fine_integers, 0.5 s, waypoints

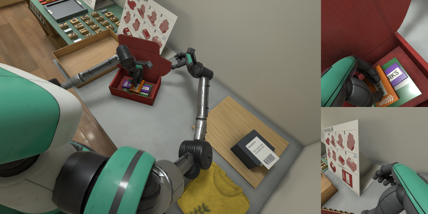R 689 -161 136, 12 81 -57, 99 -15 -1, 73, tips 15 3 125, 21 90 126, 4 91 125, -13 90 122, -28 93 108. L 555 -4 59, -28 -1 -96, -96 0 28, 19, tips 15 -29 125, 23 -62 125, 6 -64 125, -10 -40 66, -21 -39 60. Base. Camera 47 -263 734, 51 12 -85, 30 -95 4
68903,-16069,13634,-17779,-15288,-9248,7283,1497,289,12464,2105,9035,12562,355,9109,12502,-1282,9035,12164,-2785,9276,10789,55469,-445,5869,20628,-20642,-2877,1892,1519,-2912,12465,2321,-6209,12489,612,-6399,12501,-978,-4019,6631,-2150,-3930,5978,0,0,0

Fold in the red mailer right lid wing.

67582,-15977,13542,-17828,-15259,-9381,6405,1497,689,12464,2105,8635,12562,355,8609,12502,-1282,8535,12164,-2785,8476,10889,55402,-344,4896,20604,-20598,-3053,2272,1451,-2928,12447,2429,-6834,12663,589,-6452,12529,-981,-4021,6640,-2132,-3931,5985,15,6,0
